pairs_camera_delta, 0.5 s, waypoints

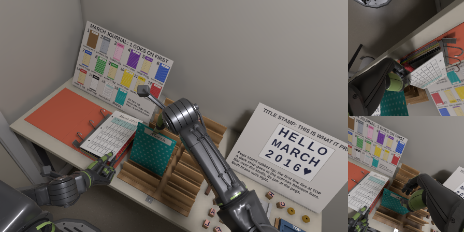R -48 37 705, -47 54 70, 41 -57 71, 16, tips 15 31 124, 24 62 125, 6 62 125, -10 40 66, -21 39 60. L -229 143 810, 43 -64 64, 4 -69 -72, 0, tips 14 -42 124, 23 -53 125, 3 -53 124, -10 -43 56, -22 -42 51. Base. Camera 824, 19 -61 -77

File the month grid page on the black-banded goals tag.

R: position x=-7 y=+17 z=+16 rotation rx=+0.0 ry=+0.0 rz=+0.0 grip=+1 thumb thumb_x=+0 thumb_y=+0 thumb_z=+0 index index_x=+0 index_y=+0 index_z=+0 middle middle_x=+0 middle_y=+0 middle_z=+0 ring ring_x=+0 ring_y=+0 ring_z=+0 little little_x=+0 little_y=+1 little_z=+0 | L: position x=-4 y=-1 z=+12 rotation rx=+0.6 ry=-1.1 rz=-0.6 thumb thumb_x=+5 thumb_y=-34 thumb_z=-19 index index_x=-4 index_y=+20 index_z=-10 middle middle_x=+2 middle_y=+15 middle_z=-8 ring ring_x=+0 ring_y=+0 ring_z=+0 little little_x=+1 little_y=+1 little_z=+1 | base forward=+0 left=+0 turn_left=+0.0
